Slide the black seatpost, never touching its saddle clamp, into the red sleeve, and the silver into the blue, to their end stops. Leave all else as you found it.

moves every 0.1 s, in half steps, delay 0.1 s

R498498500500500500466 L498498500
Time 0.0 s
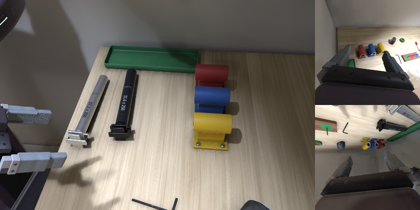C548 R453600325573558537454500589094e408499305 L502576414576549458453497412094e425487434

R499500506494490497500 L498496498501496504500
R503502515483474491500 L501490494502490509500
R506506523473458483500 L506484491503486515500
R507508530465444479500 L508478487506480521500
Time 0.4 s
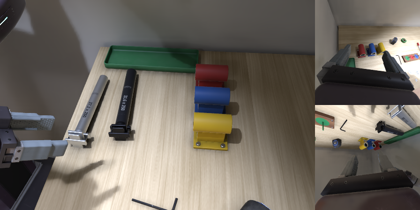C548 R454601328569558544439514578060e409500306 L503574413575555464459496409094e422484432

R508508532462438477500 L509476483507476526500
R510510534460436474500 L507474483507476526500
R508512536460434472500 L505474483506476525500
R508512536461434470500 L505472483506476525500
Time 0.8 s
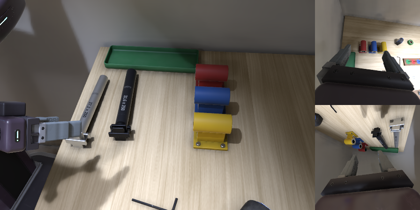C548 R456604336555561556417545532060e413501310 L505569409568570480477495403094e418479427

R510512536465436471500 L507472485507476526500
R510514536467438472500 L508476487508476524500
R510514536467438470500 L507480485506478523500
R507514538468434466500 L503478484504480523500
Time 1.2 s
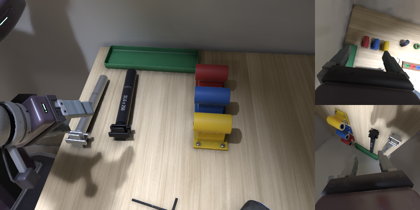C548 R459607343542566562424563484060e417502314 L507565406558581494494497400094e420474424

R509516540470434466500 L499480486505484519500
R511518541472434466500 L500486490504488513500
R511518541474434465500 L501492496503494507500
R512520543474434463500 L500496500
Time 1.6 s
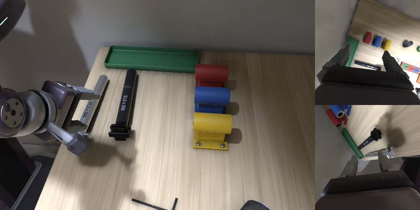C548 R462612353526573564469569434060e423505323 L507561403547588503506500400094e423474420

R512522547476432463500 L498498502500500500500
R512522547478432463500
R516522548480434464500 L498498500
R516524548481432462500
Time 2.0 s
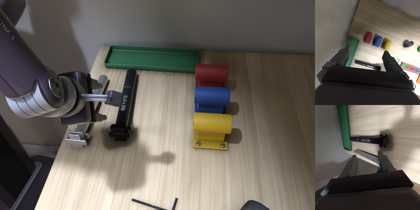C548 R465617363514578561526556421060e427510331 L507561403547588503506500400094e423474420

R516526548481432462500
R517526550483432462500
R517528552484432463500
R517528552486432463500
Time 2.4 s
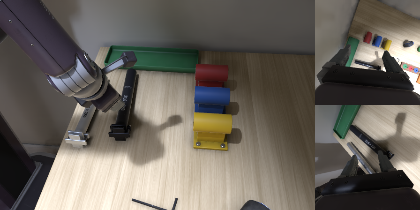C548 R469623373507583555571534439060e430514339 L507561403547588503506500400094e423474420

R517526550486434463500
R518524548488438465500
R513520539491448472500
R509514528493464480500
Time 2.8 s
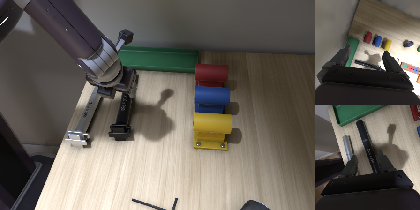C548 R473629384504587549598507480060e433520348 L507561403547588503506500400094e423474420

R505508515496478489500
hold
R498498500500500498500
hold
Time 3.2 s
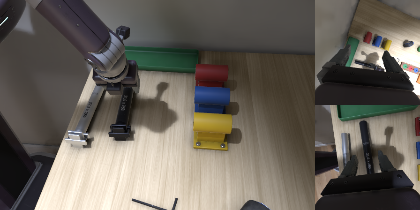C548 R475631387503588547600500494060e434523351 L507561403547588503506500400094e423474420

hold
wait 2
L496496499
R496496497 L494496499
hold
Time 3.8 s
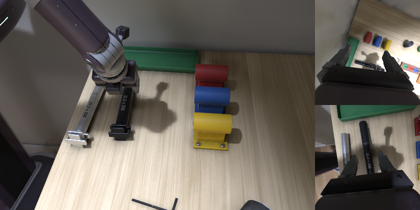C548 R475631387504588547600500493060e433523351 L507561403547588503506500400094e423474420

R498498500
hold
R498502502
R497520504
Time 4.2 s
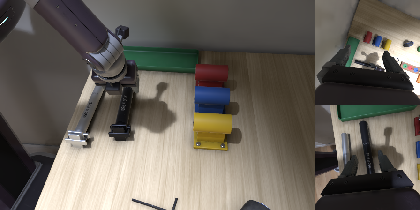C548 R475630387504588547600500493060e433523351 L507561403547588503506500400094e423474420

R499540508
R498552510
R498554510
R498548510
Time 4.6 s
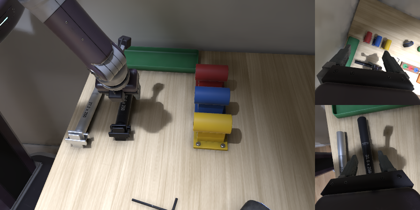C548 R475640389503588547600500493060e435530353 L507561403547588503506500400094e423474420

R499536508
R497520504
hold
R498498498502500500500
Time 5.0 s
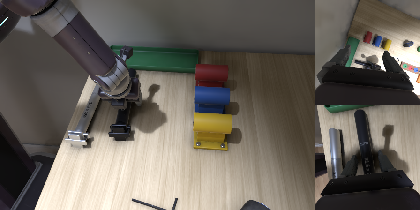C548 R475647390503588547600500493060e437537354 L507561403547588503506500400094e423474420

R498498498502500500460
R498498500500500500460
R498498500500500500460
R498498500500500500490
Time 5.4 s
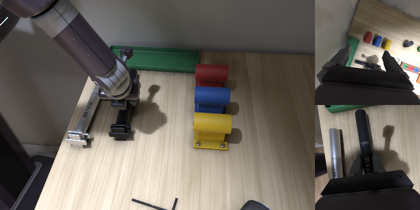C548 R475647390503588547600500493031e437538354 L507561403547588503506500400094e423474420

R498498500500500500490
R498498500500500498490
hold
hold
hold
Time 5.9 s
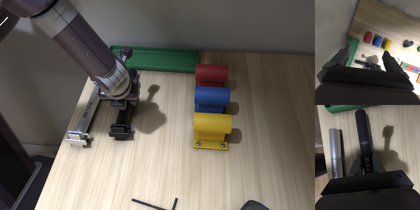C548 R475647390503588547600500493031e437537354 L507561403547588503506500400094e423474420

R498498500500500500500
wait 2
R498472500
R498444500500502500500
R494432501498514502500
R487432504498528502500
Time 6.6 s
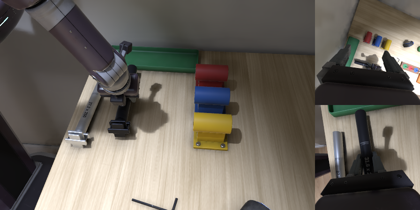C548 R475641390504588547600500492031e436532354 L507561403547588503506500400094e423474420

R485444505497534504500
R485460505497536504500
R489468506497538504500
R491472506497538504500
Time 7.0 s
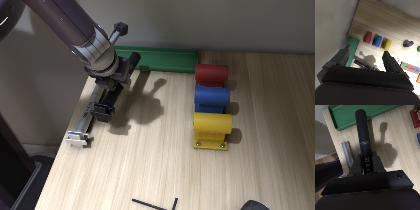C548 R472630391514589544595501468031e429520355 L507561403547588503506500400094e423474420

R492476509497536504500
R494480509498536502500
R499482508498538502500
R500484510498538502500
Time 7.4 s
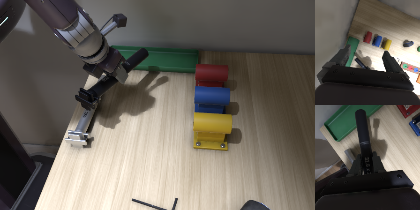C548 R471624393525590536579503439031e423513360 L507561403547588503506500400094e423474420

R504488511497536504500
R506492511497536504500
R512496514498536502500
R515500517498536502500
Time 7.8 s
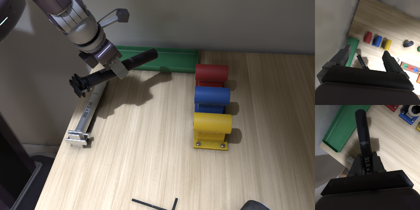C548 R472623396531591528561503421031e422511364 L507561403547588503506500400094e423474420

R519504518498536502500
R523506518498536502500
R525508521498538502500
R527510521498538502500
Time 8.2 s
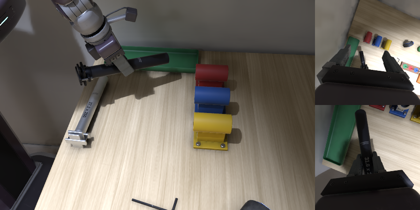C548 R477624400535592517537503407031e427511372 L507561403547588503506500400094e423474420

R531514522498536502500
R532516524498536502500
R532516524498534502500
R527514521498530502500
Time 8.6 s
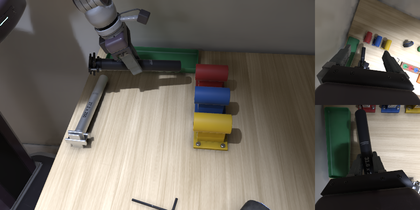C548 R485628405536593503505501400031e432519382 L507561403547588503506500400094e423474420

R521510516500522500500
R514504511500516500500
R505500505
hold
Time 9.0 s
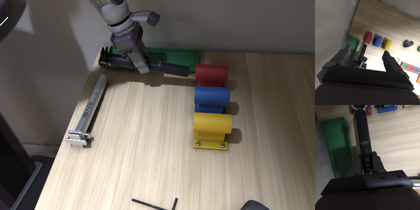C548 R489631408535594497489500401031e432524384 L507561403547588503506500400094e423474420

hold
hold
hold
R511496498
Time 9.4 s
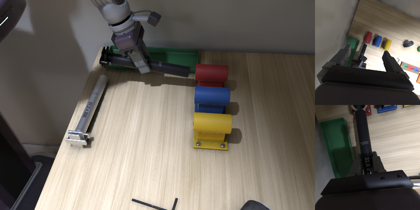C548 R489631409535594496489500401031e432525384 L507561403547588503506500400094e423474420

R519498495
R517498495
R515496497
R509494498
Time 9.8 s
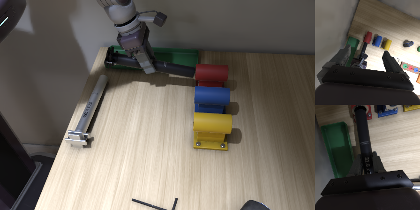C548 R493631408535594496489500401031e434527383 L507561403547588503506500400094e423474420

R504494499500502498500
R504494499501500496500
R502496498499498496500
R502502498498500489500
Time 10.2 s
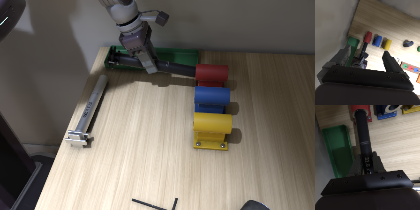C548 R495631408537593496488500401031e434527383 L507561403547588503506500400094e423474420

R502510498499500486500
R504512499499500484500
R504514499501498486500
hold
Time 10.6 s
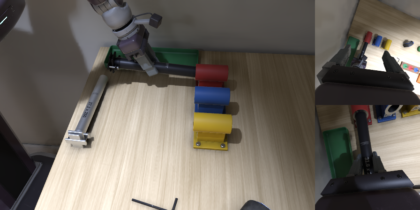C548 R495634408548587494488500401031e433529385 L506560403547588503506500400094e423474420

hold
hold
hold
R504502499500498498500
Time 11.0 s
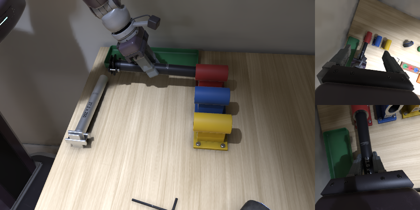C548 R495634408548587494488500401031e433529385 L507561403547588503506500400094e423474420

R509504498
R511502498500498498500
R513502498
R513500498501500496500
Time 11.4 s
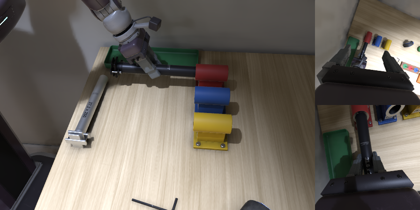C548 R497635408550586494488500401031e433531385 L507561403547588503506500400094e423474420

R509500498
R506498499
R506498499
R504498499
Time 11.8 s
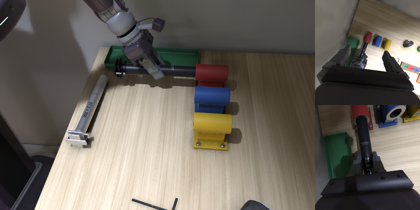C548 R499636407551586494488500401031e434533385 L507561403547588503506500400094e423474420

hold
hold
hold
R511496498
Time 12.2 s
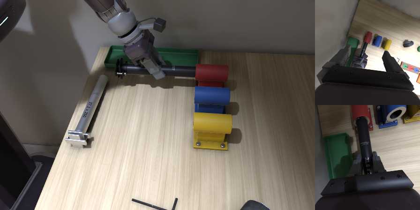C548 R500636407551586494488501401031e434533385 L507561403547588503506500400094e423474420

R523496498
R537496497
R539496497
R543496496500498498500
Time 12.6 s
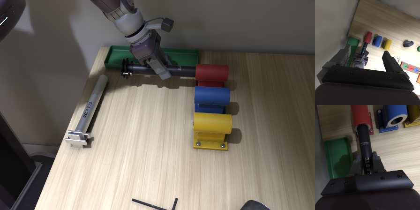C548 R506635406550586494488500401031e437537383 L507561403547588503506500400094e423474420

R541496497
R531496499
R518496499
R516496499
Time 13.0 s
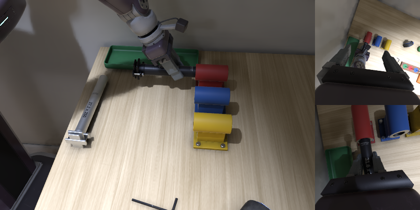C548 R513635406550586494488500401031e438541381 L507561403547588503506500400094e423474420

R516496501
hold
hold
hold
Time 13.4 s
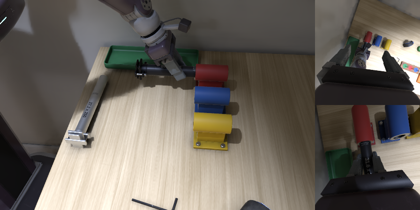C548 R514635405550586494488500401031e439543380 L506560403547588503506500400094e423474420

hold
R510498500503500496529
hold
hold
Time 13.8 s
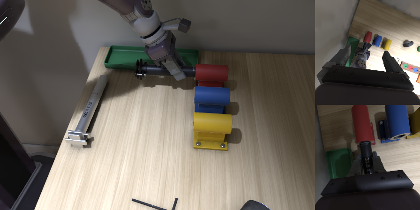C548 R515635406551586495488501401045e439543380 L506561403547588503506500400094e423474420

hold
R496496499
hold
hold
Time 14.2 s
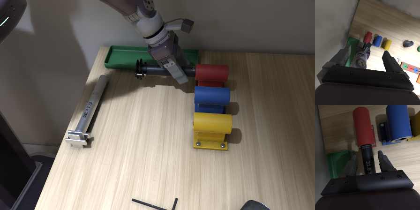C548 R516635406551586495488501401060e439543380 L507561403547588503506500400094e423474420

hold
hold
R498474498
R494448499498496500500
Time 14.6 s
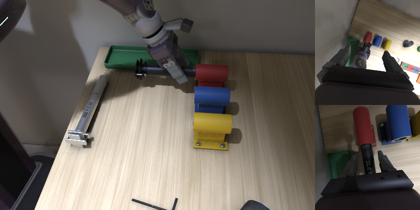C548 R516635405551586495488501401060e439543380 L507561403547588503506500400094e423474420

R480432498498486500500
R464432497500476502500
R454448496500468502500
R452466495500464502500
